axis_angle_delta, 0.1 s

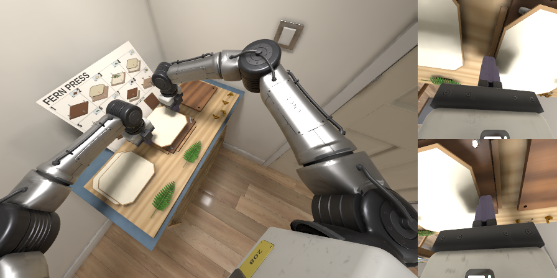R 653 -207 95, 1 -1 -100, 36 -93 1, 0. L 581 -20 93, -1 1 -100, 36 -93 -2, 0. Base. Camera 210 -42 606, 36 -31 -88, -65 -76 0

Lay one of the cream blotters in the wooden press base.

right position: 0.6 -1.1 0.0; rotation: 0.87 0.36 0.35 0.8
left position: 0.8 -2.2 0.2; rotation: -0.77 -0.62 -0.13 1.3
base: 0.0 0.0 0.0
